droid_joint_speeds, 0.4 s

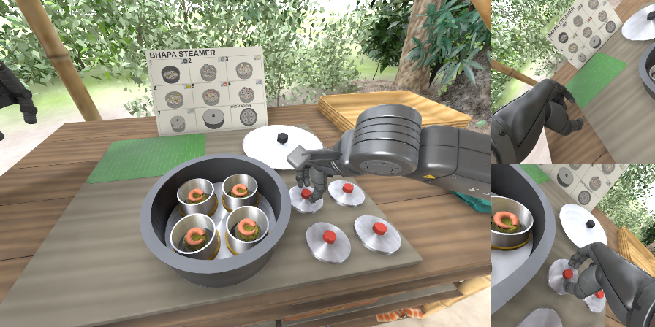R joints 111 44 -83 119 -111 81 -116, 506 -114 52, 0 0 -100, 98 22 0, 33, tips 15 23 124, 23 71 125, 7 71 125, -10 40 66, -21 39 59. L joints 154 74 -96 103 96 -97 30, 438 388 244, 0 0 -100, -100 0 0, 23, tips 15 -21 125, 15 -74 125, 6 -43 74, -10 -40 66, -21 -39 59. Torso joints 153. Base. Camera 192 7 380, 77 6 -63, 6 -100 -1

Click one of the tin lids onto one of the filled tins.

[-0.03, 0.00, -0.02, 0.02, -0.05, -0.02, 0.02, 0.65, 0.000, 0.000, 0.000, 0.000, 0.000, 0.000, 0.000, 0.000, 0.000, 0.000, 0.000, 0.000, 0.000, 0.000, 0.000, 0.00, 0.00, 0.00, 0.00, 0.00, 0.00, 0.00, 0.76, 0.000, 0.000, 0.000, 0.000, 0.000, 0.000, 0.000, 0.000, 0.000, 0.000, 0.000, 0.000, 0.000, 0.000, 0.000, 0.000, 0.000, 0.000, 0.000]
